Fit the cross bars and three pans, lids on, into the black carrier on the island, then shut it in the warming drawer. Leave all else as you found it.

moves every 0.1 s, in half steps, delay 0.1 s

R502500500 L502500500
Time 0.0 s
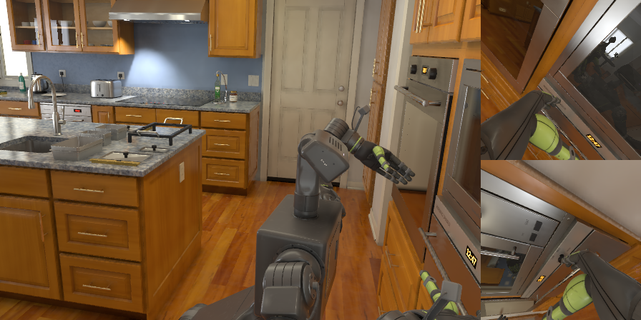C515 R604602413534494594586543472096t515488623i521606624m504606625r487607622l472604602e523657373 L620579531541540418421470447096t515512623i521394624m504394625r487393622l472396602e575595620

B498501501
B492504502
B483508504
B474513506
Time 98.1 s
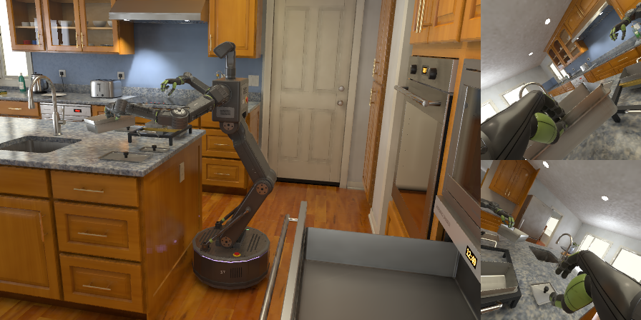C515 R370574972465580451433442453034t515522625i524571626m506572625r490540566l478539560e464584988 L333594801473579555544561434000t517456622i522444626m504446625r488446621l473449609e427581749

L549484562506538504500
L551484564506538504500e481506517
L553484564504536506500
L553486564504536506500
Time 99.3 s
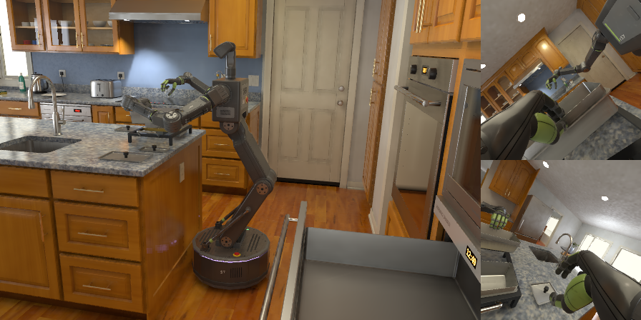C515 R371574972465580451433442453034t515522625i524571626m506572625r490540566l478539560e464585988 L368593843515578561478563425000t517456622i522444626m505446625r488445621l473449609e416588762

L504516500t500469482
hold
hold
L502494498504500500500
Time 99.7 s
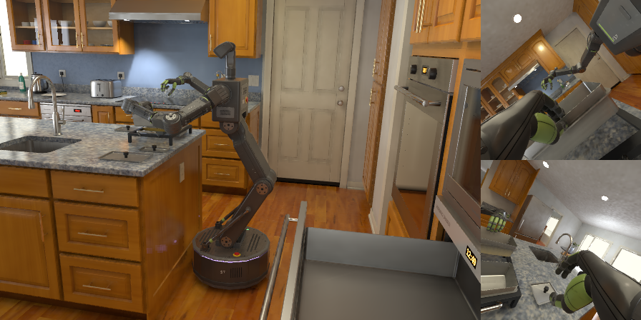C515 R370574972465580451433442453034t515522625i524571626m506572625r490540566l478539560e464585988 L369597843517578560476562425000t517456622i522444626m505446625r488445621l473449609e416590764

Li497529484
hold
hold
L502496498
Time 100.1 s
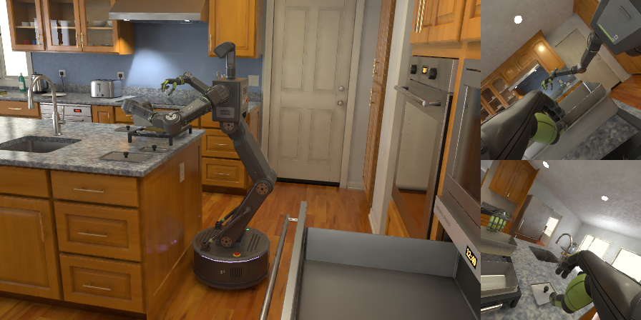C515 R370574972465580451433442453034t515522625i524571626m506572625r490540566l478539560e464585988 L369597844517578561476563426000t517456622i522444626m505446625r488445621l473449609e416591764

hold
L502498496
hold
L502496496
hold
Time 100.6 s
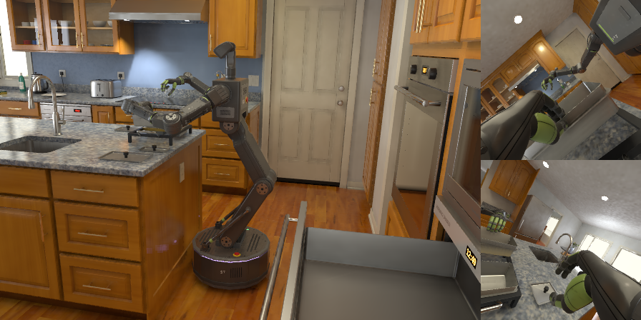C515 R370574972465580451433442453034t515522625i524571626m506572625r490540566l478539560e464585988 L369597843517578561476563426000t517456622i522444626m505446625r488445621l473449609e416591764

Lt499469482
L502498498
L502510498504502502500
L500524498
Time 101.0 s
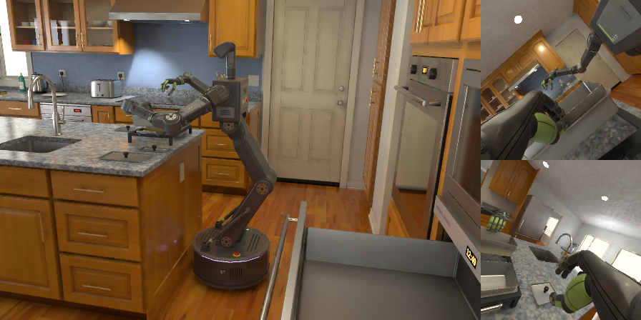C515 R371574972465580451433442453034t515522625i524571626m506572625r490540566l478539560e464585988 L369598843517578561476563426000t517456622i522444626m505446625r488445621l473449609e416591764

L500536500504502504500
L500540500504504504500
L500540498e500510508
L500538498
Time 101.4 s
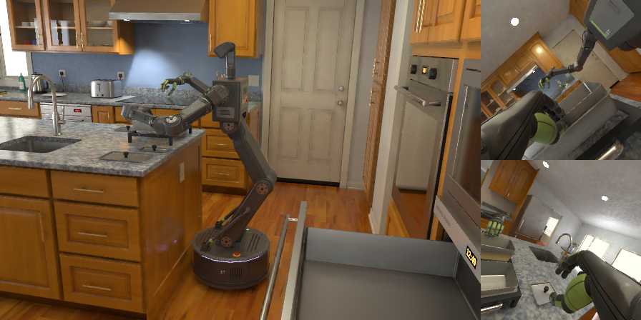C515 R370574972465580451433442453034t515522625i524571626m506572625r490540566l478539560e464585988 L369606843516577561472563428000t517456622i522444626m505446625r487445621l473449609e417594765

L500536498
L502534500500500502500
L502530498492500504500
L502524500484500503500i497530483r501504499
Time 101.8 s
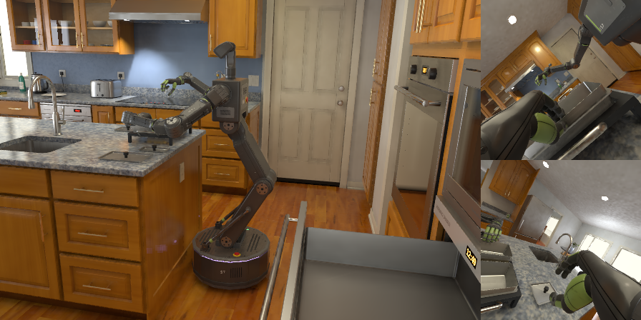C515 R370574972465580451433442453034t515522625i524571626m506572625r490540566l478539560e464585988 L368615843516579560472562427000t517456622i522444626m505446625r487445621l473449609e418596766

L504516502480500505500t498470483
L504510502478500507500
L504504500480500505500l500502499
L502502500486498503500
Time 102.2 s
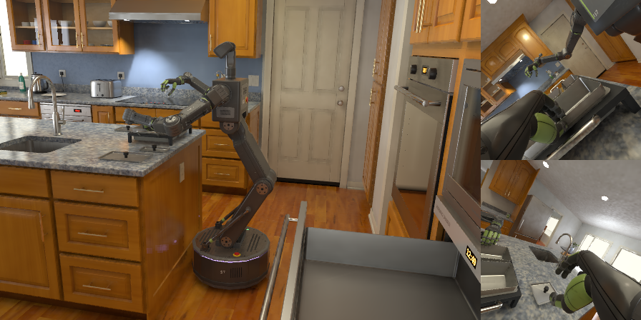C515 R371574972465580451433442453034t515522625i524571626m506572625r490540566l478539560e464585988 L369619843512588546469548418000t516457622i521445625m505447625r488446621l473449609e417594766

L502500500492500504500
hold
L502498498500500500500
hold
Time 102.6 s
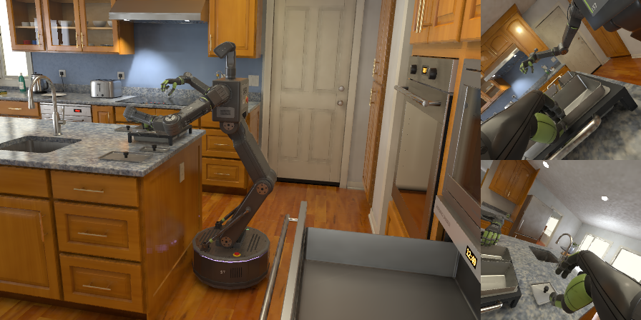C515 R371574972465580451433442453034t515522625i524571626m506572625r490540566l478539560e464584988 L369620843511590541469543415000t516457622i521445625m505447625r488447621l473451608e416593766

hold
R479512483506506500500t500496500i500505500m500505500 L502500498t499483493i499515494m500506497r500501500
R453530466514512503500 Lt501500500i500501500m500501500r500501500
R434544453520514503500 Lt500502500i500498500m500498500r500498500l500498500
R426550449522518503500 L502500498498500500500t500504500i500496500m500496500r500496500l500496500
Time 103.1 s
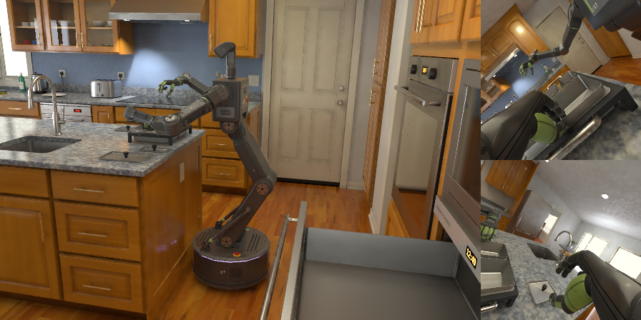C515 R365577969463582456431444454040t515519625i524575626m506575625r490540566l478539560e462586987 L368620843511590542469543415000t516458623i522445626m505446625r488446621l473451608e416593766

R420552445524520503500 Lt499509500i500492499m500490500r500489501l499487501
R416554442524520503500 L504496498t498512501i499492499m500490499r500491500
R414554442524520505500 L504484498t498514502i499495500m500494500
R414556442524520505500 L502468498t499508502l500493500
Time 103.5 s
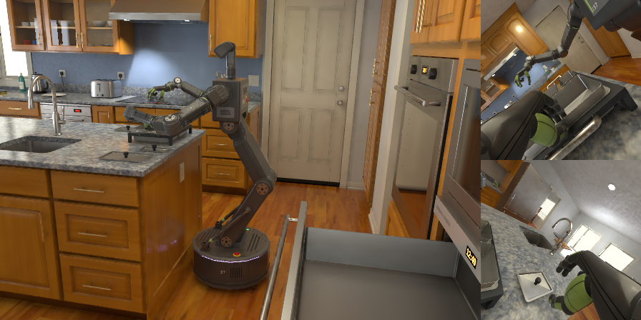C515 R347589958457587476426451454043t515518625i524576626m506576625r490540566l478539560e453589980 L369620843511591541469542415012t516464622i522438625m505438625r488438622l472441609e416593766

R416558442526520505500 L500450498502496500500t500502501i500501500m499501500
R416558442526522505500 L498434492504490498500t500498501i500501500r499500500
R416560442524522503500 L481420467508476494500t500498500e507468472
R418562445524520503500 L462412442510462490500
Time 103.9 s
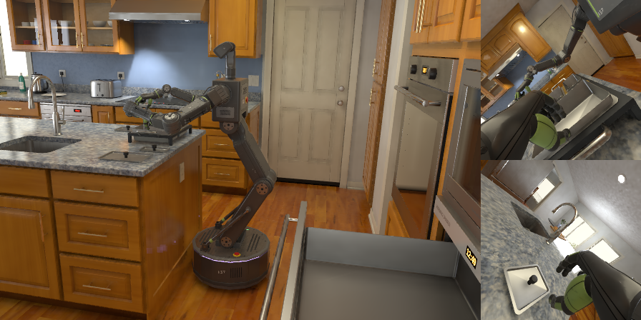C515 R328602947453588499421457457043t515518625i524576626m506576625r490540566l478539560e441591969 L368610843510590542473543414020t515471624i521436625m504436625r488436621l472434609e415590764

R430568449524520505500 L449414426512454489500
R444570460522518505500 L445422422512454489500
R469554479514512503500 L443426422512454489500
R492530496 L443428424512454489500
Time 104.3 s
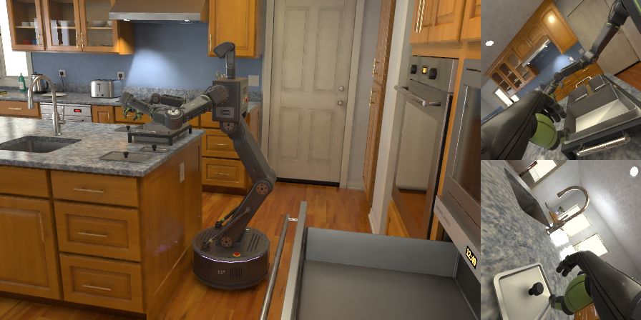C515 R312617937452586520416462462043t515518625i524576626m506576625r490540566l478539560e429592952 L357592828502586551504551414019t515470624i521436625m504436625r487436621l472434609e420582755

R504514504 L447432428512456491500
L451436432510460490500e505470486
L462450446508468492500
L474466463504478494500
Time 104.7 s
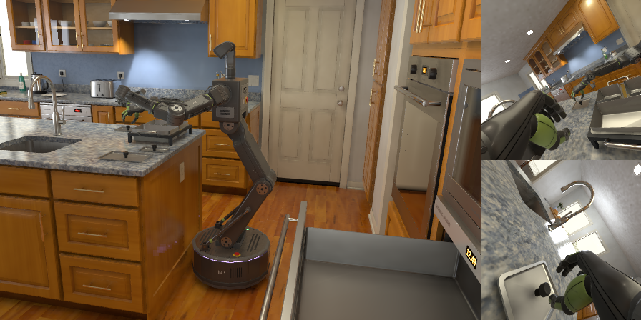C515 R310621937452585523415462463043t515518625i524576626m506576625r490540566l478539560e428593949 L343578812491581558535557426019t515470624i521436625m504436625r487436621l472434609e423576751

L487484481502488498500
hold
L504498504
hold
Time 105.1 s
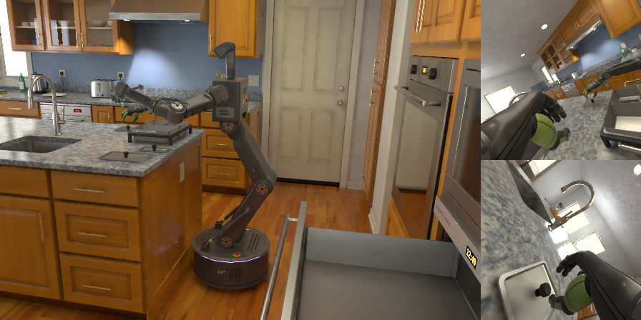C515 R310621937452585523415463463043t515518625i524576626m506576625r490540566l478539560e428593949 L339574806487580559544558431019t515470624i521436625m504436625r487436621l472434609e423574750

hold
hold
R504498504 L504498504
R506498506
L504496504
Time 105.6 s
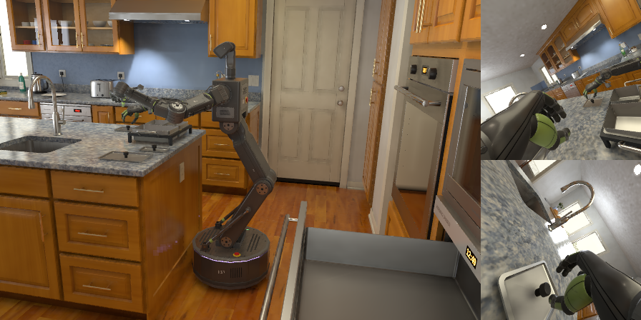C515 R310621937452585523415463463043t515518625i524576626m506576625r490540566l478539560e428593949 L339573807486580559544558431019t515470624i521436625m504436625r487436621l472434609e423574750

L504496504
hold
L504498502
R502504500t500504500i500497500m500499500
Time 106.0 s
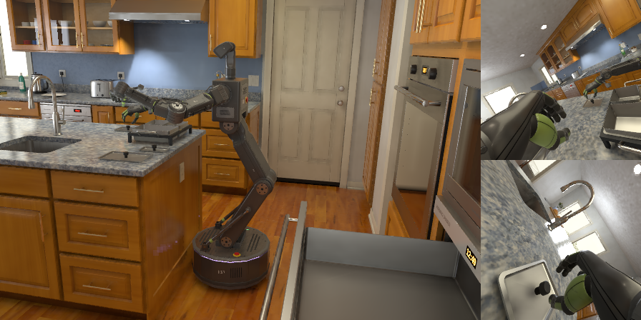C515 R310621938452585523415463463043t515518625i524576626m506576625r490540566l478539560e428593949 L339573807486580558544558431019t515470624i521436625m504436625r487436621l472434609e423574750

R502518500t500509499i499495499m500497499r500500498l500500499
R502526500502502498500t500504500i500498500m500499500r499500500l501500500
R502526500t500499500m500498500
R502522500500500500500i500501500r500500501l500500501
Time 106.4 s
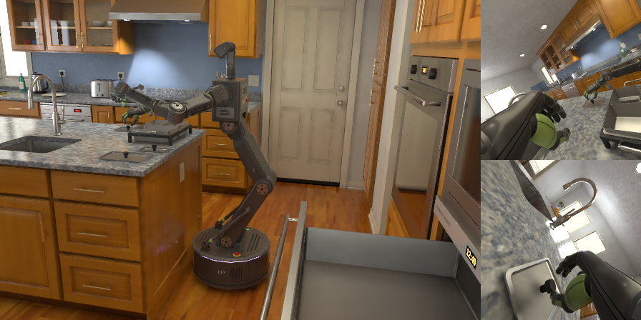C515 R310625937453585524414464463035t515524624i524573626m506575625r490540565l479539559e428594948 L339573807486580559544558431019t515470624i521436625m504436625r487436621l472434609e423574750

R504522500
R504518502
R504512502
R504506502
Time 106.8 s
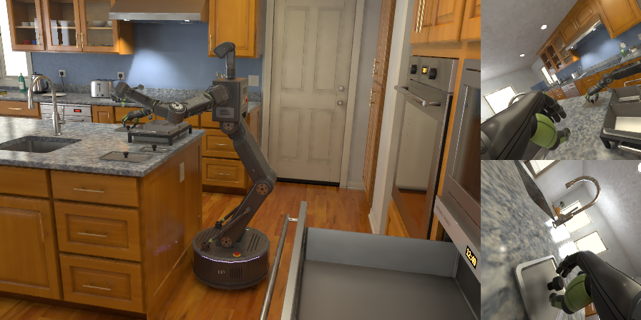C515 R310630937453585524415463463038t515520625i523573625m506574625r490540566l478539560e428595947 L339573807486580559544558431019t515470624i521436625m504436625r487436621l472434609e423574750

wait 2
Rt501498500
hold
Rt501505500i500495500m500496500
Rt501504500
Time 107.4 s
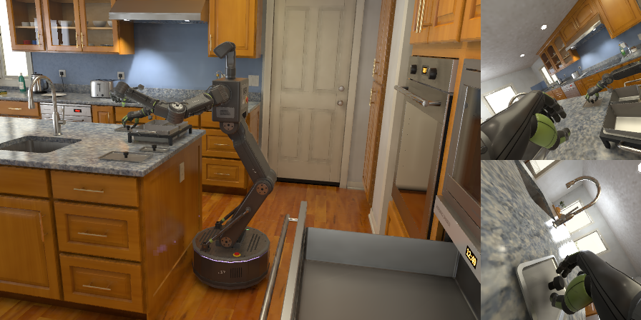C515 R310630937453585524415463463037t514521624i523573625m506574625r490540566l478539560e428595946 L339573807486580559544558431019t515470624i521436625m504436625r487436621l472434609e423574750

Rt501504500i500495500m500496500
R504500500t501503500i500495500m500496500
R504500500t501503500i500495500m500495500
Rt501503500i500495500m500501500
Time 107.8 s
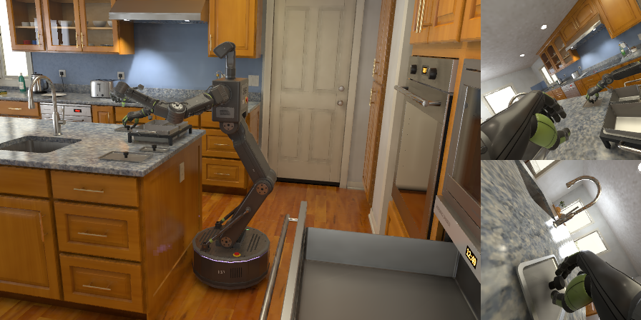C515 R310631937453585524415464463028t514526624i523568625m506570625r490540566l478539560e428596946 L339573807486580559544558431019t515470624i521436625m504436625r487436621l472434609e423574750

Rt501503500i500499500
Rt500503501
Rt501502499i500497499m500496499l501500499
Rt501506498i499493498m500493498r500500498l501500498
Rt502510497i499491498m500491498r500500497l501500497
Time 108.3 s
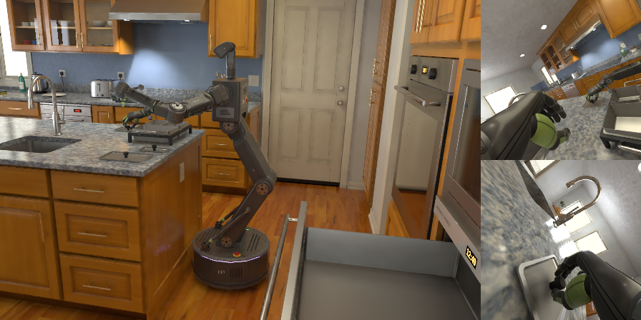C515 R310631937453585524414464463023t514529624i524565626m506569625r490540566l479539560e428596946 L339573807486580559544558431019t515470624i521436625m504436625r487436621l472434609e423574750

Rt502511497m500494498
Rt501509498i499495499m500496499r500500497l501500497
Rt501507498i499496499m500498499r500500497
R504490502l501500498
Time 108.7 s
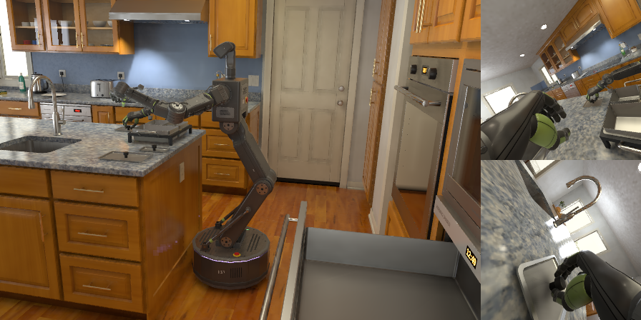C515 R310631937453585524415464463021t515529624i524563625m506567625r490540563l479539556e428596946 L339573807486580559544558431019t515470624i521436625m504436625r487436621l472434609e423574750

R504476502r500500497l500500498
R504458500500494502500l500500498
R510444500500480502500
R518436503500470500500t501508499r500501497l500501498
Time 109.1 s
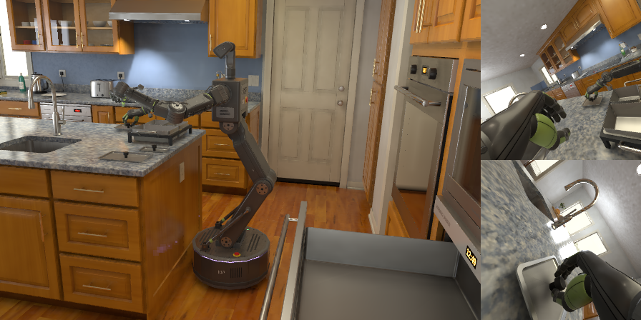C515 R310626937452585522416463460022t515528624i524563625m506567625r490540559l479539554e428595948 L339573807486580559544558431019t515470624i521436625m504436625r487436621l472434609e423574750

R526434505498466500500t501510498m500496500
R536440499498464500500t501511497i499495498m500496499
R544446496500462500500t501512497i499494498m500495499r499501499l500501499
R550452492500464500500t501512497i499493498m500494498
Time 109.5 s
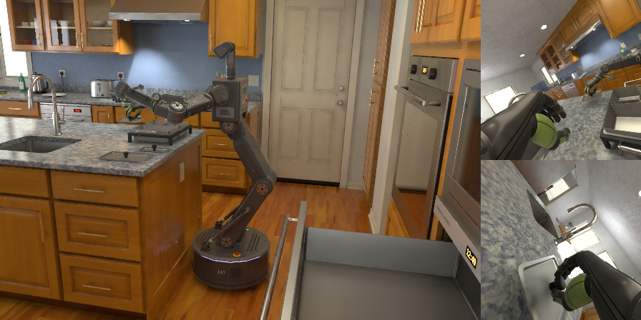C515 R316613937448585509429463440021t515529624i524563625m506567625r491541557l479540552e431590957 L339573807486580558544558431019t515470624i521436625m504436625r487436621l472434609e423574750

R554458490498464500500r499501499l500501499
R556468490498464500500r500502499l500501499
R557472488498464500500
R559474484498464500500
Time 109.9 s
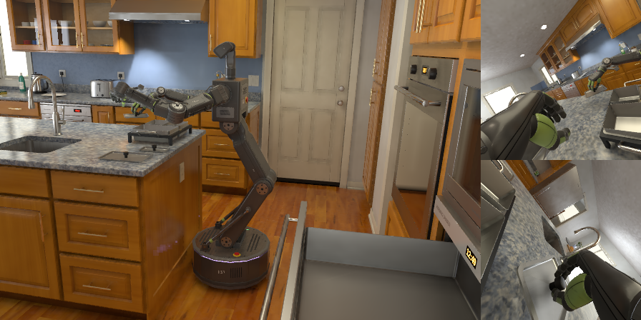C515 R327605934448585495448463423021t515529624i524563625m506567625r490542556l478542551e435589964 L339573807486580559544558431019t515470624i521436625m504436625r487436621l472434609e423574750

R559478482500464500500e511496516
R559482482500464500500e509494514
R557484480498464500500
R557486478498464498500
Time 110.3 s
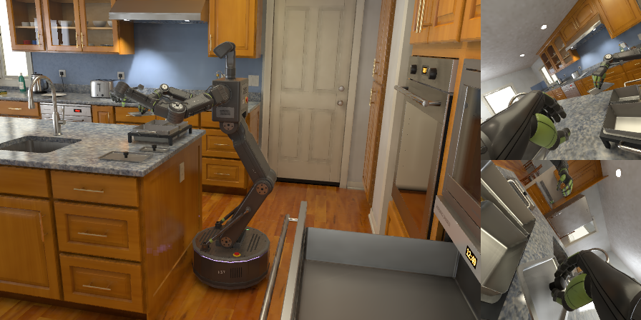C515 R339601929450585481470463412021t515529624i524563625m506567625r490543556l478542551e439589968 L339573807486580559544558431019t515470624i521436625m504436625r487436621l472434609e423574750

R555490476500464498500
R555490476500464500500
R555492474498464500500
R553494474498464500500
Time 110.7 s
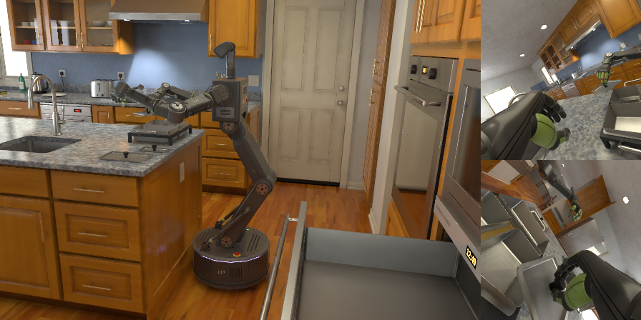C515 R351599923457585469494463407021t515529624i524563625m506567625r490543556l478542551e440589969 L339573807486580559544558431019t515470624i521436625m504436625r487436621l472434609e423574750

R551496472500464500500
R551500472500464498500
R549504470500464498500
R545512472500466500500
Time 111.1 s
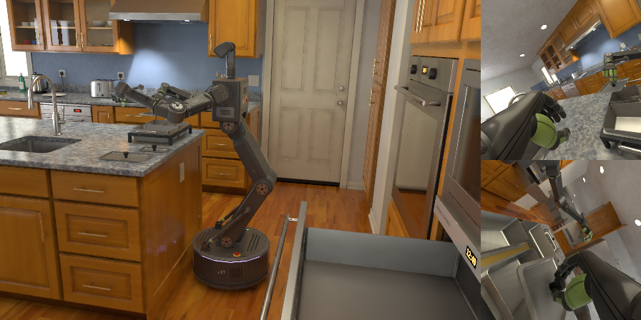C515 R362599916468585458519463409021t515529624i524563625m506567625r490543556l478542551e439590968 L339573807486580559544558431019t515470624i521436625m504436625r487436621l472434609e423574750

R537522478498470500500
R525528487500476500500
R512524495
R506516498
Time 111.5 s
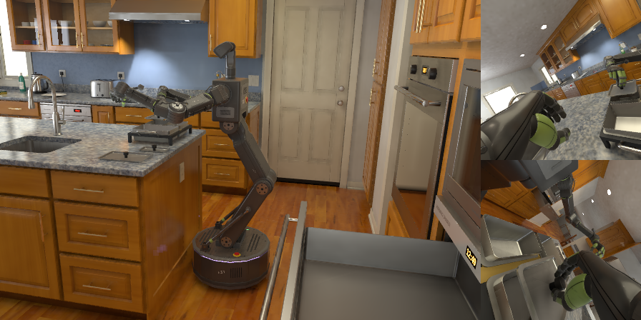C515 R369605911477585452538463415021t515529624i524563625m506567625r490543556l478542551e438592965 L339573807486580559544558431019t515470624i521436625m504436625r487436621l472434609e423574750

hold
hold
R502498502
R502498502
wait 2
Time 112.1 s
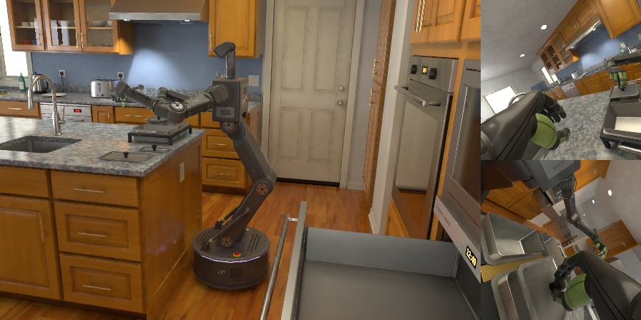C515 R369606911477585453537463415021t515529624i524563625m506567625r490543556l478542551e438593964 L339573807486580559544558431019t515470624i521436625m504436625r487436621l472434609e423574750

R502504502
R500510502
R500514500e498498500
R502514500
R502512504
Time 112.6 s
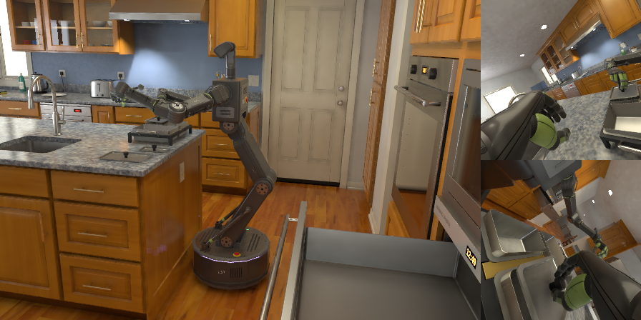C515 R369609911477585453537463415021t515529624i524563625m506567625r490543556l478542551e438594964 L339573807486580559544558431019t515470624i521436625m504436625r487436621l472434609e423574750

R504512502
R504508500
R502504502
R502500502
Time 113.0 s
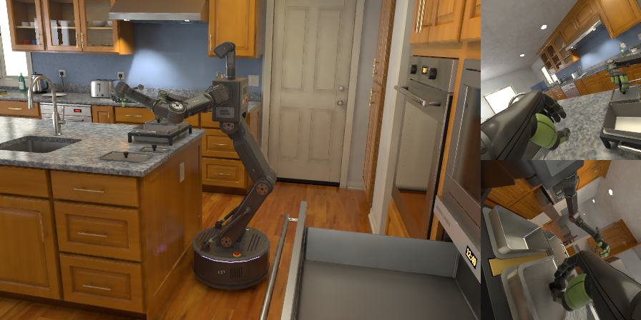C515 R369612911477585453537463415021t515529624i524563625m506567625r490543556l478542551e439594964 L339573807486580559544558431019t515470624i521436625m504436625r487436621l472434609e423574750

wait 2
Lt500501501i500498501m500499501
Lt500510502i501488503m500493502r501504498l500501500
Lt500524502i502473502m501479503r502518485l503512494
Lt500535499i502467499m502466501r503525465l506524479
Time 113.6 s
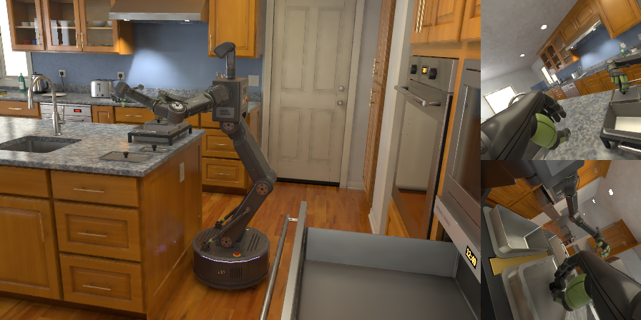C515 R369612911477585453537463415021t514529624i524563625m506567625r490543556l478542551e439595964 L339573807486580559544558431024t515472625i521433627m504435626r487437621l472434609e423574750

Lt500533497i502470496m502469499r502520455l507526461
Lm502477497r501506465l502514460
Lr500498482l501504472
Lr500499494l500499488
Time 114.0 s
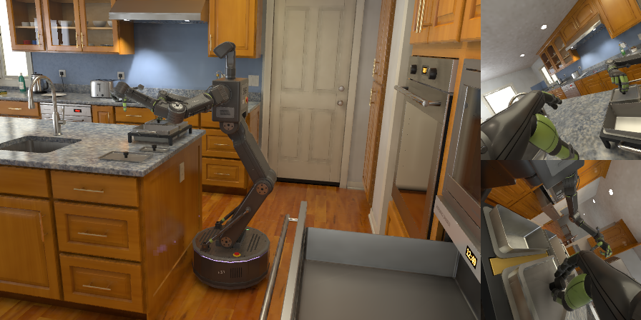C515 R369612911477585453537463415021t514529624i524563625m506567625r490543556l478542551e439595964 L339573807486580559544558431096t515510624i524396625m506399626r490462576l479462573e423574750

Lr500500495l500500495
Rt501506498i500497499m500497499 L494512502502498500500t500484501i500512501m500512500r500500496
Rt501500500i500499500m500499500 L478540503508496502500
Rt500498500i500502500m500502500 L472568505510494504500t500486501i500513500m500512500
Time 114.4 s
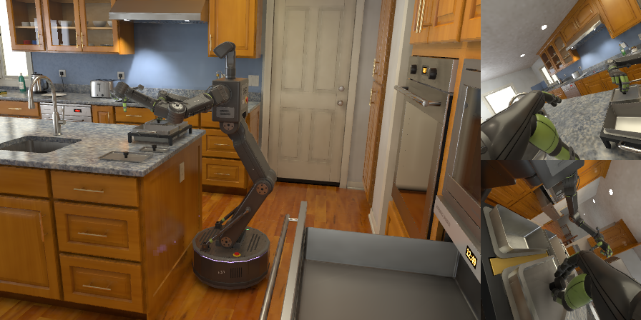C515 R369612911477585453537463415021t514529624i524563625m506567625r490543556l478542551e439595964 L339575807486580559544558432096t515509624i524397625m506396625r490460567l478461560e423575750

Rt500496500i500505500m500505500 L478592503510494508500t500489500i500510500m500512500
R502498502500500498500t500490500i500513500m500511500r500499502l500499501 L504602498506494510500t500487500i500512500m500512500e528546495
Rt501488500i500512500m500509500r500497503l501498505 L540602494500496512500t500488500i500512500m500512500
R504490500t501487501i500508500m500504500r500498506l500499504 L573586489493498514500t500501500i500502500m500503500
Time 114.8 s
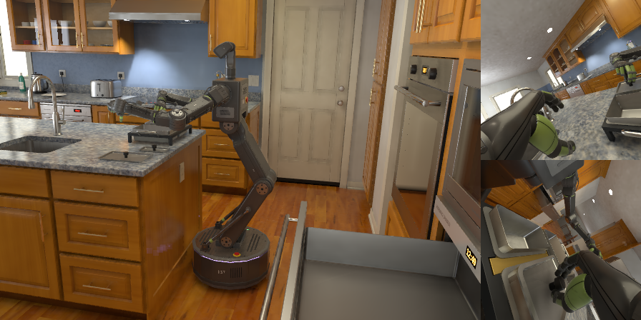C515 R368612911477585453537463415029t514526624i524569625m506572625r490543556l478542551e439594964 L334594807480575563544565438062t515491625i524414626m506414625r490460567l478461559e426585751

R506478500t502488501r500499504l501498504 L593568488487498515500t501490499i500504500m500505499r500500498l501499499
R504472504l500499504 L589548490483498513500t500498500i500504500m500505500r500500499l501500500e582468449
R502472506498502500500t500501500r500501504l501499504 L568530495486500509500m500505500e558456462
R502476506498504500500t500504500 L550518496488502507500t500493499i500505500m500504500
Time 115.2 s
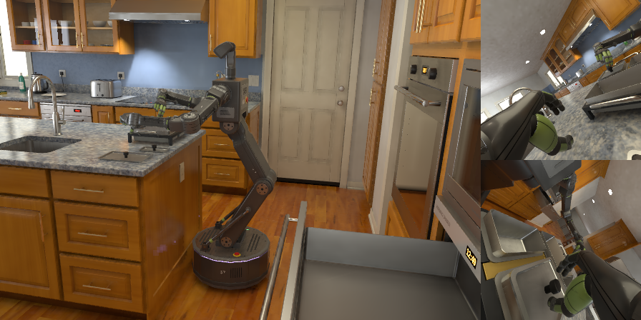C515 R369608911477585453537463415049t516513624i524576625m506577625r490540561l478539556e438593965 L351609804470577557538564433046t515482624i524421626m506421625r490460565l479461559e444584741

R502480506t499505500r500500502 L544514498488502507500t500501500i500501500m500501500
R502478506498502498500r500500502l500500501 L544512496488502507500t500501500
R504476506498504498500r500499501 L546512496488500505500
R504482512498506498500t500501500 L540510498490500506500
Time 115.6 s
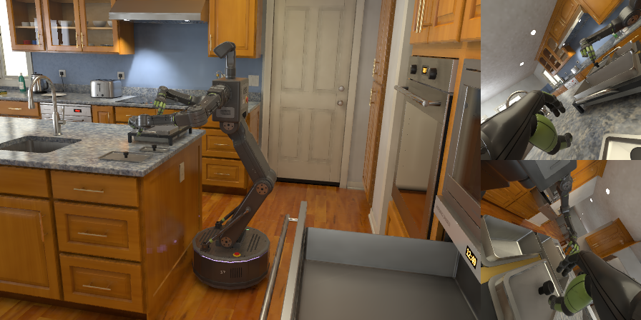C515 R369604912477585452535461415044t515517624i524576625m506576625r490541565l479539559e438591965 L361613802465580550533560427042t515481624i524424626m506424625r490460566l479461559e452575735

R503486520496508496500 L534508501490502504500
R503488524496510496500r500500501 L532506503492502504500
R503490524496510496500 L530504501492502506500
R503488522496508496500 L530504497490502506500
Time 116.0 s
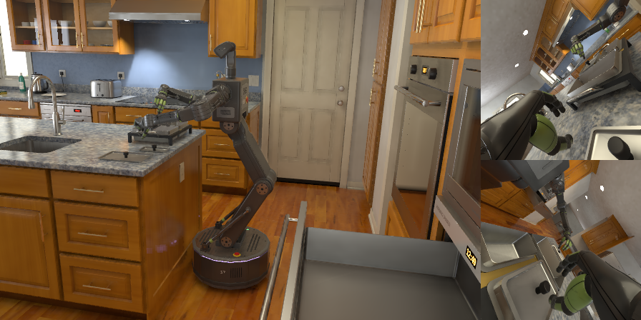C515 R369600916476584452529459414044t515517624i524576625m506576625r490540566l478539559e439591968 L368615802462582544531555423043t515482624i524424626m506424625r490460566l479461559e457569733

R503488522496508496500 L530502497490502504500
R503488522496510494500 L528502497490500504500
R503490522496510494500 L528504499490500506500
R505484534494514494500 L536510499486502507500
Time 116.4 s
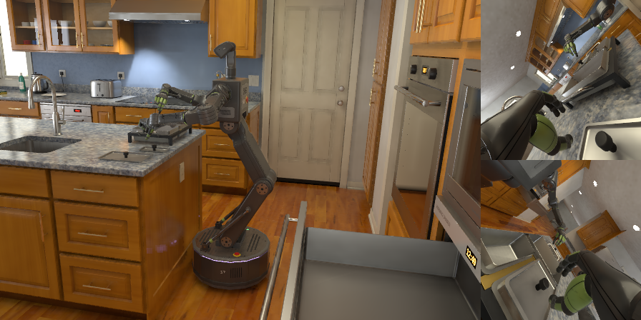C515 R369598920476584451521455413044t515517624i524576625m506576625r490540566l478539559e442591970 L373616800460583538528551419043t515482624i524424626m506424625r490460566l479461559e464573733

R505472562491528488500 L554520498475504513500e558524502
R504462586487538481500 L558526496471502513500e562530507
R508458594485540481500 L536522497484500507500e536524507
R506458592485542481500 L512516500e508514504
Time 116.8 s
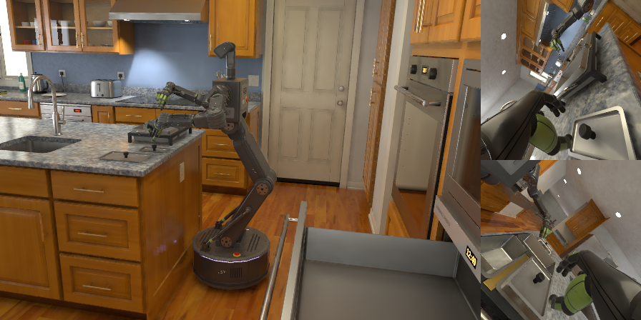C515 R369593932475583450500448414044t515517624i524576625m506576625r490540566l478539559e448590976 L383620799453585525523539411043t515482624i524424626m506424625r490460566l479461559e476579734

R502460588485542479500 Le498506502
R502460586485542479500 L498502500
R505456584485542481500
R507458582485540481500e541472532
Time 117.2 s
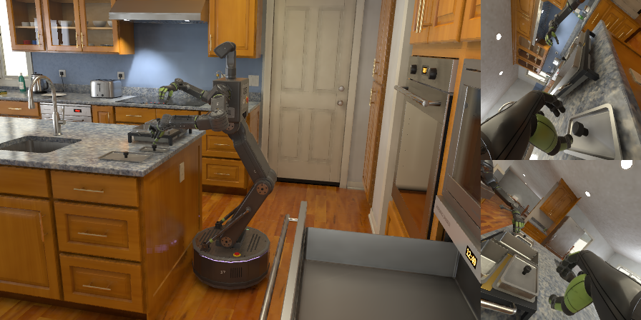C515 R370584952471581449466442427044t515517624i524576625m506576625r490540566l478539559e457586984 L384623799453585523523538410043t515482624i524424626m506424625r490460566l479461559e477581734

R507458578487538483500e537470528
R507462568489534486500 L504498500
R504470548493526488500
R501480530496518492500
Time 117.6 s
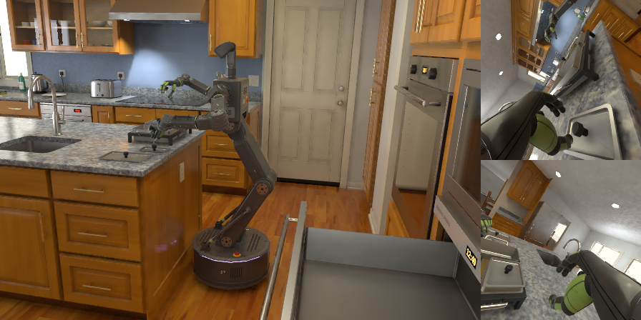C515 R371576969467580449439441447044t515517624i524576625m506576625r490540566l478539559e465581990 L384623799453585524523538410043t515482624i524424626m506424625r490460566l479461559e477580734

R502490512
hold
hold
hold
